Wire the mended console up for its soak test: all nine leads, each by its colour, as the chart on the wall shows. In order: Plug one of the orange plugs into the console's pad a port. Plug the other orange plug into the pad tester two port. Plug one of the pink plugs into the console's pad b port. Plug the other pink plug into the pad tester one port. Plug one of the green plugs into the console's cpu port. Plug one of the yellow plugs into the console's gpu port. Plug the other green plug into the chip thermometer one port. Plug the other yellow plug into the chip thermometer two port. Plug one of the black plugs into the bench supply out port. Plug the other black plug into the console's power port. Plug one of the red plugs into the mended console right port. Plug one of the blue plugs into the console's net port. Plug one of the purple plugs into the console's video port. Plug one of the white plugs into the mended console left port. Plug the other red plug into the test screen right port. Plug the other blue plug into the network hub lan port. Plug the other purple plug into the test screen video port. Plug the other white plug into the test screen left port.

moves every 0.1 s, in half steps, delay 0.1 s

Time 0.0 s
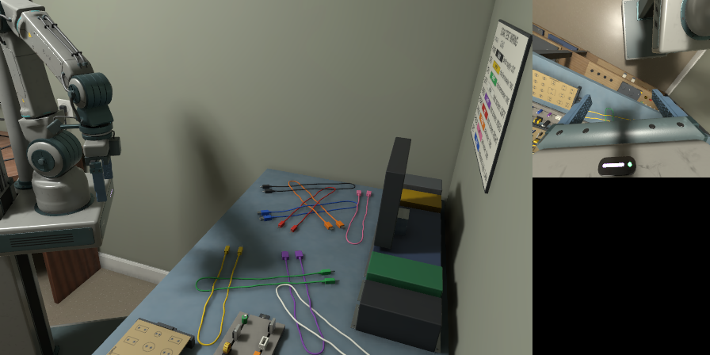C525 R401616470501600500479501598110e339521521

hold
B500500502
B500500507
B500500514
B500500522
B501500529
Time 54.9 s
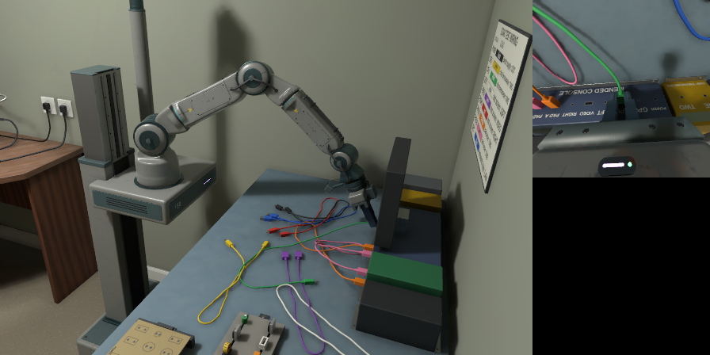C525 R582668524547587481534502594011e489567562

R506500499
R498500501500500498500
R495500503
hold
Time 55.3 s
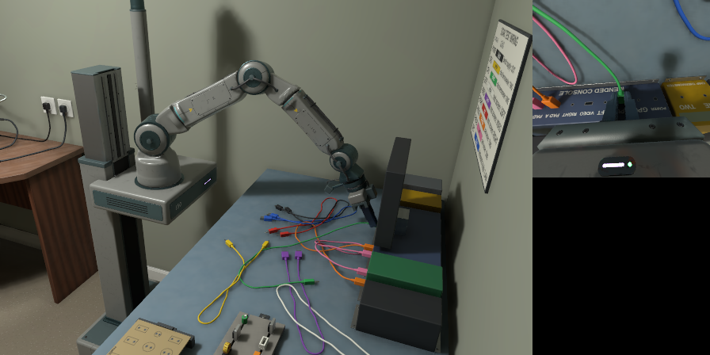C525 R582668524547586481534502594011e489566562

hold
R496500501500500502510
R496500501500500502507
R496494501
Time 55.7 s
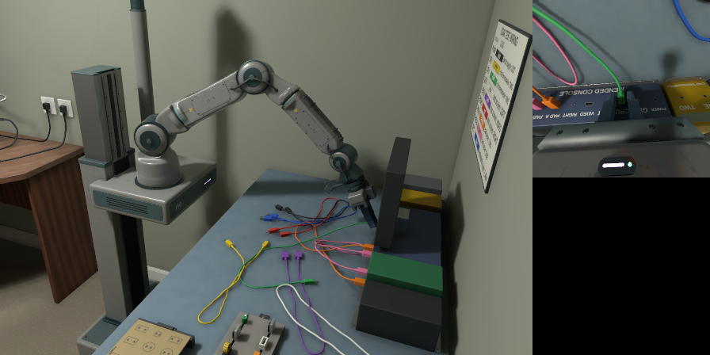C525 R582668524547586481534502594021e489566562

R488476506
R473454508500498500500e473456512
R445438506500486500500e446430483
R418442499502470500500e423416441
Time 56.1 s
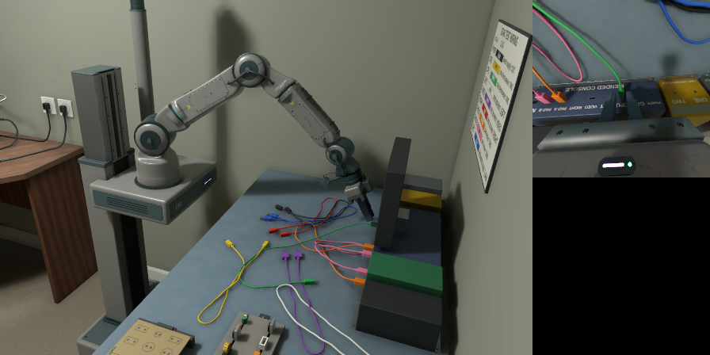C525 R578662525547586482532502595018e486562564

R403460483502452499500e410426401
R399482476502438499500e409448380
R397494474500434500500e410468376
R398496472500434498503e412482383
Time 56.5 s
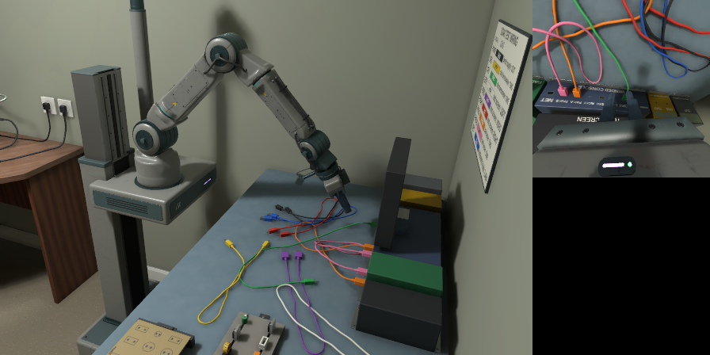C525 R554655521550587503491502600018e464545540

R396498471502434499500e416494396
R394500469502432499500
R392500469502432500500
R390500468502432500500
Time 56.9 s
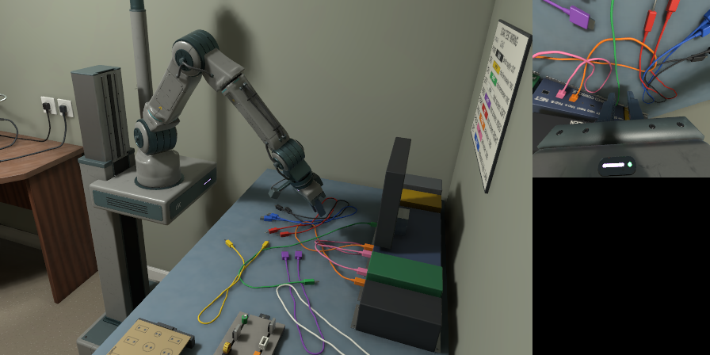C525 R532655515543587526446501584021e447545521

R388504470502432500500
R388510468500434500500
R395526467500444500500
R408540472502458500500
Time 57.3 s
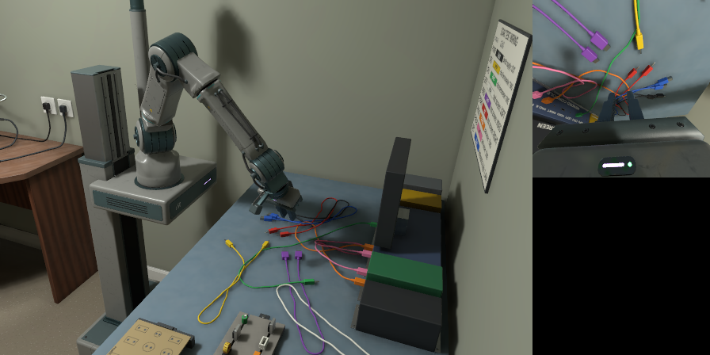C525 R509658509526587542414501552021e436547512

R429546479502474500500
R452544487500486502500
R477528493
R493512496500498500500
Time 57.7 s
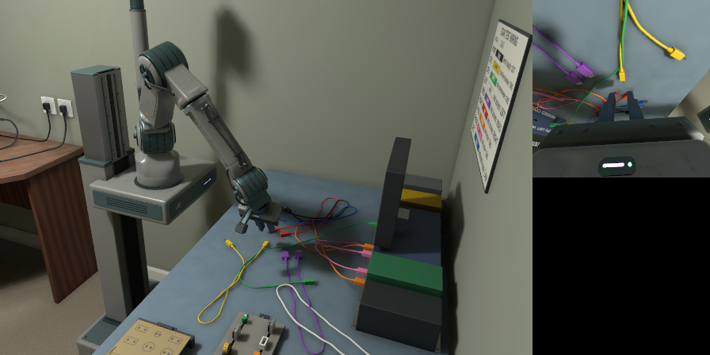C525 R498666506520587545408500540021e434551506

hold
R500498500
hold
hold
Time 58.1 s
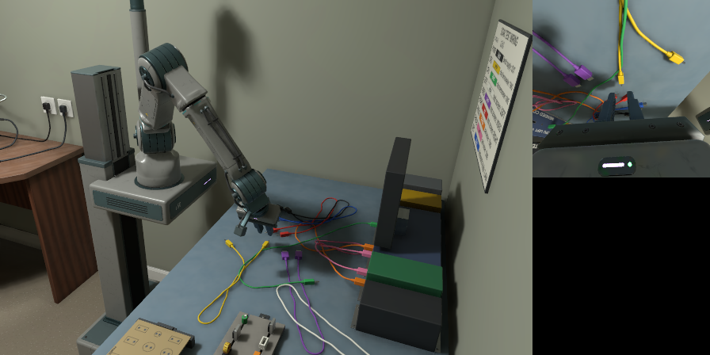C525 R498666506520587546408500540021e433551506

R498524500497502503500
R497548497493502504500
R498554500
R498544500
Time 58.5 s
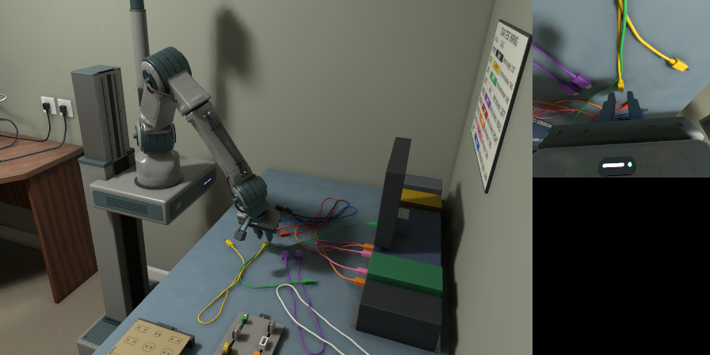C525 R498674506519588543408500540021e436554504

R498526500
hold
hold
R500500500500502500479
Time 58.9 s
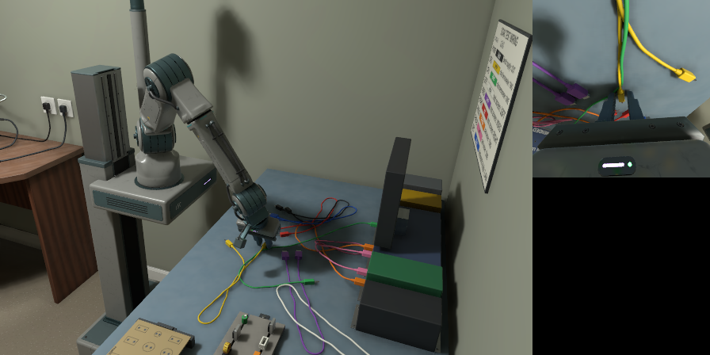C525 R497677506519588543409500540021e437556503

R500500500
hold
hold
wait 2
R502472499
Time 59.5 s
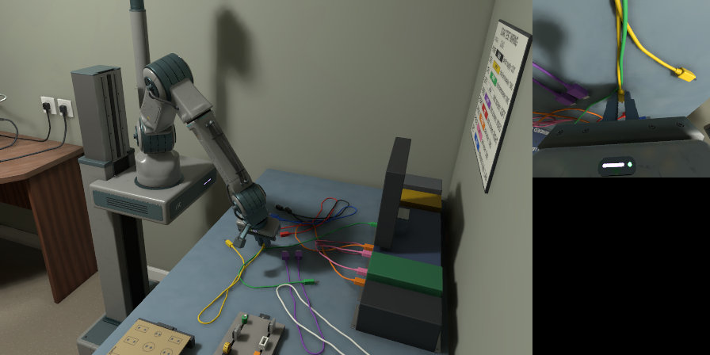C525 R497677506519588543409500541011e437556503

R506440499500504500500
R530416511500520500500
R559410528500536500500
R588428545502550500500
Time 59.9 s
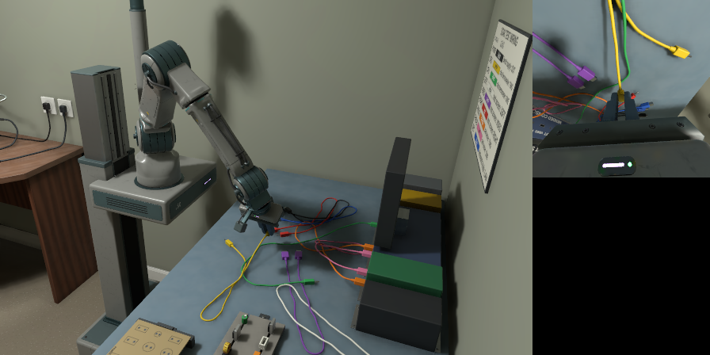C525 R502664507523588540414500550011e435550508

R605452553502562500500
R612480555502566500500
R614494556502568499500
R612502555500570498500
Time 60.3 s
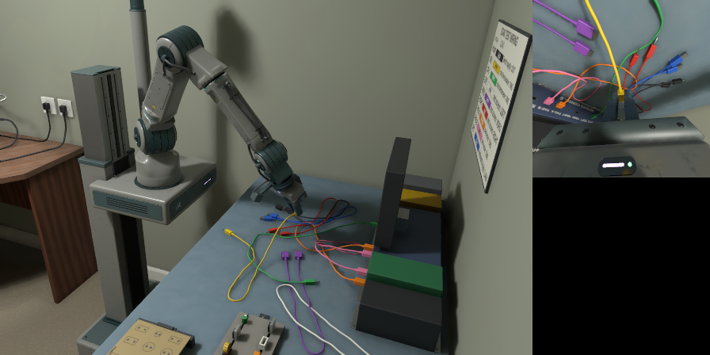C525 R524656518539588527444499583011e441542521

R609504552500568500500
R603506551500564500500
R596508547498560500500e579510601
R591510542498558500500e579518609
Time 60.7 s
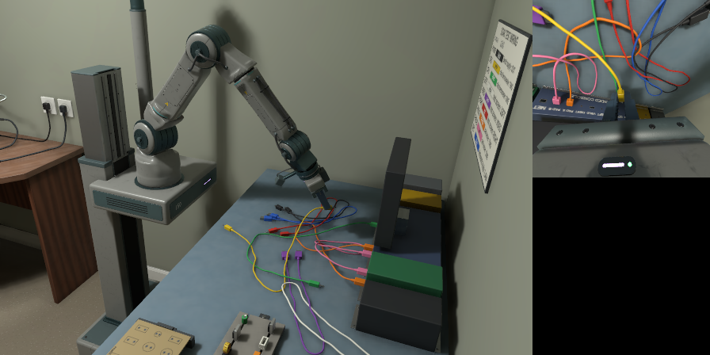C525 R549656529548588503494499600011e461543542

R592512538498556500500e581530620
R591520534498550500500e581546620
R585536522498540500500e577562600
R572546507498528500500
